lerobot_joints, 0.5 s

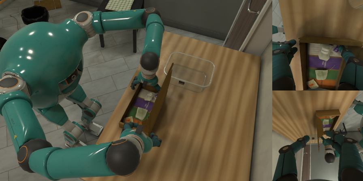R joints 120 57 -44 55 -65 105 33, 613 -151 202, -8 62 -78, -99 -11 2, 43, tips 0 -31 145, 12 29 147, -12 30 146. L joints 123 56 -74 99 -78 101 76, 499 119 25, -6 12 -99, 99 9 -5, 115, tips 0 67 145, 12 -65 147, -12 -65 147. Torso joints 334. Base. Camera 717 -402 818, -27 51 -82, 88 47 1
{"right_j1.pos": 120.1, "right_j2.pos": 57.0, "right_j3.pos": -44.5, "right_j4.pos": 54.8, "right_j5.pos": -64.8, "right_j6.pos": 105.2, "right_j7.pos": 33.5, "right_grip.pos": 34, "right_thumb_x.pos": 0.0, "right_thumb_y.pos": -30.7, "right_thumb_z.pos": 145.2, "right_index_x.pos": 11.5, "right_index_y.pos": 29.5, "right_index_z.pos": 146.7, "right_middle_x.pos": -11.5, "right_middle_y.pos": 29.9, "right_middle_z.pos": 146.5, "left_j1.pos": 122.6, "left_j2.pos": 56.3, "left_j3.pos": -73.5, "left_j4.pos": 99.3, "left_j5.pos": -78.3, "left_j6.pos": 101.2, "left_j7.pos": 76.1, "left_grip.pos": 91, "left_thumb_x.pos": 0.0, "left_thumb_y.pos": 66.8, "left_thumb_z.pos": 145.1, "left_index_x.pos": 11.5, "left_index_y.pos": -65.5, "left_index_z.pos": 146.6, "left_middle_x.pos": -11.5, "left_middle_y.pos": -65.1, "left_middle_z.pos": 146.6, "t1.pos": 333.6, "forward.pos": 0.0, "left.pos": 0.0, "turn_left.pos": 0.0}

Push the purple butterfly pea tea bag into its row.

{"right_j1.pos": 120.1, "right_j2.pos": 57.0, "right_j3.pos": -44.5, "right_j4.pos": 54.7, "right_j5.pos": -64.8, "right_j6.pos": 105.2, "right_j7.pos": 33.4, "right_grip.pos": 35, "right_thumb_x.pos": 0.0, "right_thumb_y.pos": -31.4, "right_thumb_z.pos": 145.4, "right_index_x.pos": 11.5, "right_index_y.pos": 29.2, "right_index_z.pos": 146.7, "right_middle_x.pos": -11.5, "right_middle_y.pos": 30.0, "right_middle_z.pos": 146.4, "left_j1.pos": 122.5, "left_j2.pos": 54.4, "left_j3.pos": -73.5, "left_j4.pos": 98.1, "left_j5.pos": -78.4, "left_j6.pos": 100.8, "left_j7.pos": 76.8, "left_grip.pos": 91, "left_thumb_x.pos": 0.0, "left_thumb_y.pos": 65.8, "left_thumb_z.pos": 145.6, "left_index_x.pos": 11.5, "left_index_y.pos": -65.3, "left_index_z.pos": 146.5, "left_middle_x.pos": -11.5, "left_middle_y.pos": -64.5, "left_middle_z.pos": 146.6, "t1.pos": 333.5, "forward.pos": -0.1, "left.pos": -0.2, "turn_left.pos": 0.0}
